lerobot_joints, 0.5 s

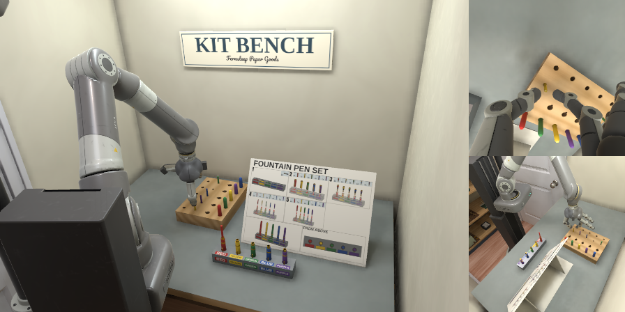R joints -24 36 -40 115 28 45 -64, 556 -70 107, 7 1 -100, 98 19 7, 22, tips 0 -23 175, 30 124 157, 0 22 178, -30 125 157. Torso joints 798. Base. Camera -603 -365 875, 89 10 -45, 8 -100 -6
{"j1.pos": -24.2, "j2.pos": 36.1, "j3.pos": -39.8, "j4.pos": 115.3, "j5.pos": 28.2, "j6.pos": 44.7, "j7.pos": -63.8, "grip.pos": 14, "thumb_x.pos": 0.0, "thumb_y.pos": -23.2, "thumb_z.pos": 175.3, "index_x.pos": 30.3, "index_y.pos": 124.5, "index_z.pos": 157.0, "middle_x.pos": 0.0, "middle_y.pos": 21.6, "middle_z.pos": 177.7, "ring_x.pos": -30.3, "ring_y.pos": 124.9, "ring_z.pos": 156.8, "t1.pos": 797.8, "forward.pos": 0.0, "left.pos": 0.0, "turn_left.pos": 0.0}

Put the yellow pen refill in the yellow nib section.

{"j1.pos": -21.9, "j2.pos": 38.4, "j3.pos": -37.0, "j4.pos": 115.5, "j5.pos": 31.6, "j6.pos": 41.6, "j7.pos": -65.2, "grip.pos": 5, "thumb_x.pos": 0.0, "thumb_y.pos": -16.1, "thumb_z.pos": 175.3, "index_x.pos": 30.3, "index_y.pos": 123.9, "index_z.pos": 157.7, "middle_x.pos": 0.0, "middle_y.pos": 14.1, "middle_z.pos": 177.8, "ring_x.pos": -30.3, "ring_y.pos": 123.9, "ring_z.pos": 157.5, "t1.pos": 797.8, "forward.pos": 0.0, "left.pos": 0.0, "turn_left.pos": 0.0}
